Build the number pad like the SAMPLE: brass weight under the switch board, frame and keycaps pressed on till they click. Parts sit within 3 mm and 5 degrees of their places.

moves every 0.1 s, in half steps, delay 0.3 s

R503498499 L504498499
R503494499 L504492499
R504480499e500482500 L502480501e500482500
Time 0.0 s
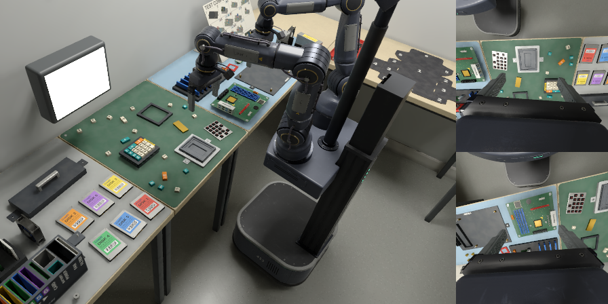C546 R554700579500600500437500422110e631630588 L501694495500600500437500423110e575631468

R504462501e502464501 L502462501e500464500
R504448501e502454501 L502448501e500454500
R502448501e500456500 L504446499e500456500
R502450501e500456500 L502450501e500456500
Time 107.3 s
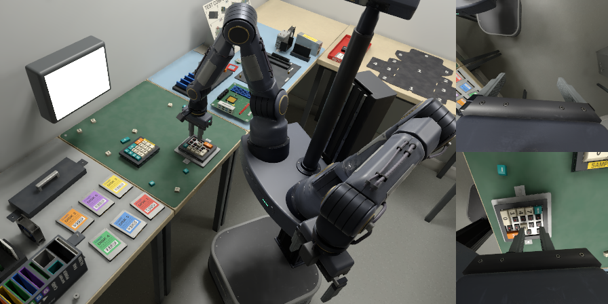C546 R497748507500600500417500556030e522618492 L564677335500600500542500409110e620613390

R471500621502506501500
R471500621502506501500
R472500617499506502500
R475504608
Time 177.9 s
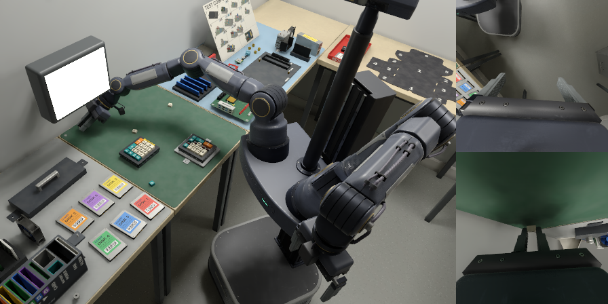C546 R381759519435563457555500417017e491691553 L564677336500600500542500409110e620613390

R585500568
R587500569
R579502562
R570506557
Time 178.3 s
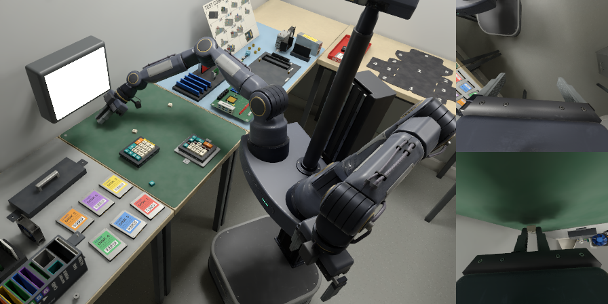C546 R397758531435563457555500417017e505686567 L564677336500600500542500409110e620613390

R549510537
R527512519
R510510508
R503506503500500500513
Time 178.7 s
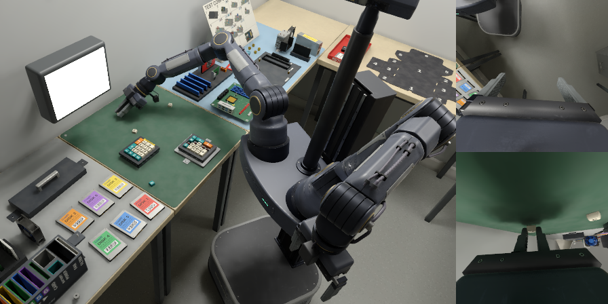C546 R412759543435563457555500417017e520684577 L564677336500600500542500409110e620613390

hold
hold
hold
hold
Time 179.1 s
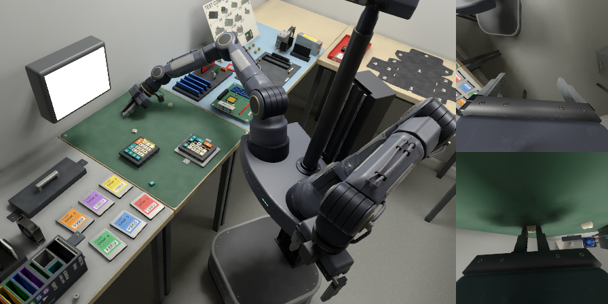C546 R417761547435563457556500417017e523686579 L564677336500600500542500409110e620613390

hold
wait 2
R501476498
R501458496504500495500
R503464499516500476500
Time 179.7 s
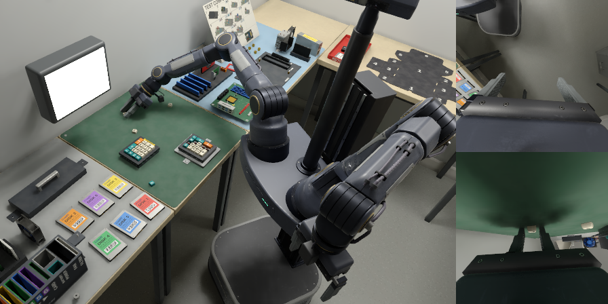C546 R417761548435563457555500417030e523686579 L564677336500600500542500409110e620613390

R507486498533498452500
R504496501545500435500e393396383
R504494506552500425500
R506492508550502430500
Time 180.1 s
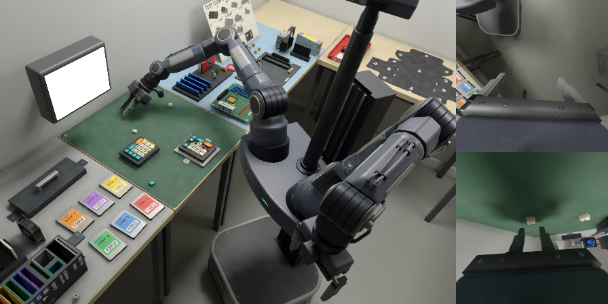C546 R417756547440569460556500417030e520676575 L564677336500600500542500409110e620613390

R504492506545502441500
R505496504530500461500
R504498499514500482500
hold
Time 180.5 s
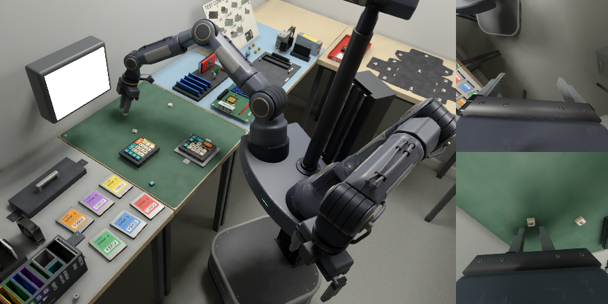C546 R418756548477596483556499417030e498662552 L564677336500600500542500409110e620613390

R504500499
hold
hold
hold
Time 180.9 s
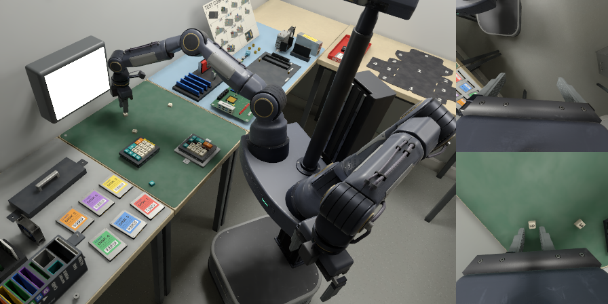C546 R418755548500600500555500417030e490665543 L564677336500600500542500409110e620613390

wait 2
R502500501
R504514501498498499500
R504526501
R504532501500498500500
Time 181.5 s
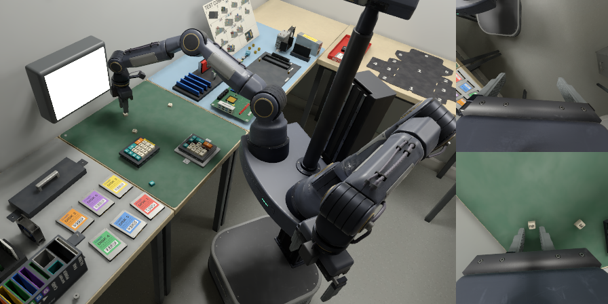C546 R418755548500600500555500417030e490665543 L564677336500600500542500409110e620613390

R504526501
R502518501
R502510501500500500482
hold
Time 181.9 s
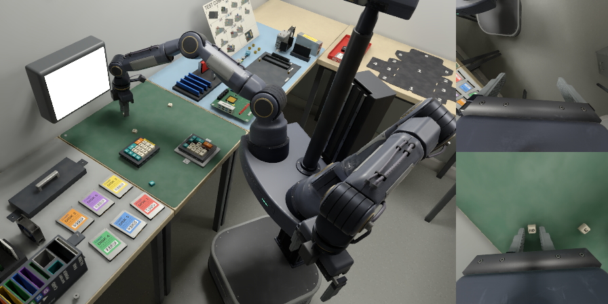C546 R419761549500600500557500418030e490668543 L564677336500600500542500409110e620613390

hold
hold
hold
hold
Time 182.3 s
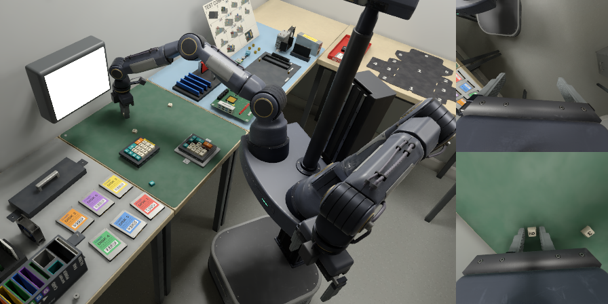C546 R419763549500600500557500418030e489670543 L564677336500600500542500409110e620613390

R502496501
R502486501
R504470499500502500500
R513448492500512500500
R526432485500524500500
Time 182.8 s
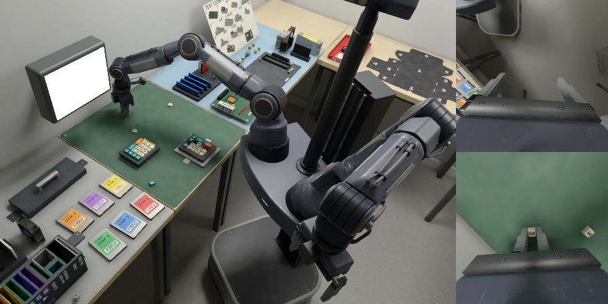C546 R419763549500600500557500418017e489670543 L564677336500600500542500409110e620613390

R549438474500546500500
R573456463500570500500
R593478453500590500500e550412489
R603492450498600499500
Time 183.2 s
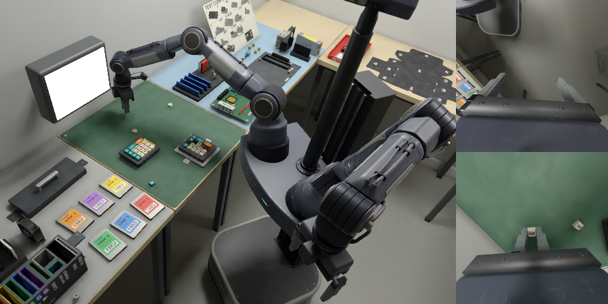C546 R421754547500600500549500413017e492662543 L564677336500600500542500409110e620613390

R609498445498606499500
R609500443499608497500
R609498443499610497500
R609500445501608498500
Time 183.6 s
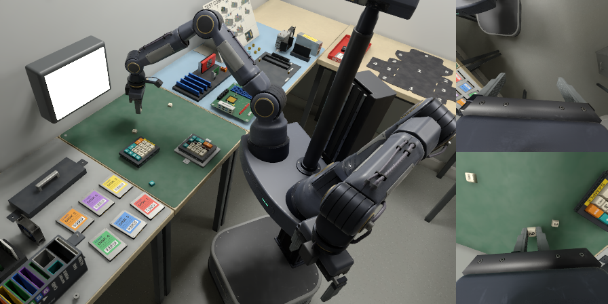C546 R436748539500600500501500400017e502643540 L564677336500600500542500409110e620613390

R610500446500608500500
R611500444500608500500
R611498444498610499500
R606500446499606497500e539468471
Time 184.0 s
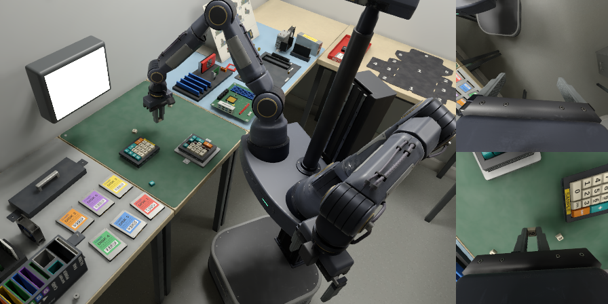C546 R461748526500600500424500435017e511630531 L564677335500600500542500409110e620613390

R598502450499598497500
R583504460500584500500
R562506472500562500500
R540508481500540500500
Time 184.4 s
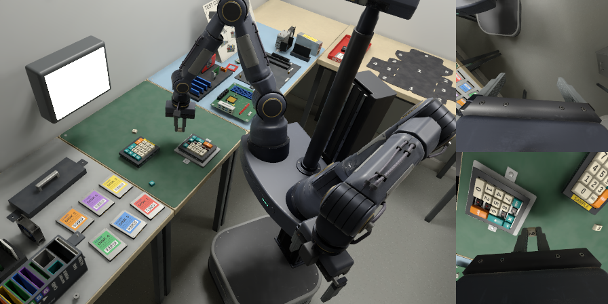C546 R483748514500600500400500508017e520621523 L564677335500600500542500409110e620613390

R518508491
R507508498500506500500
hold
hold
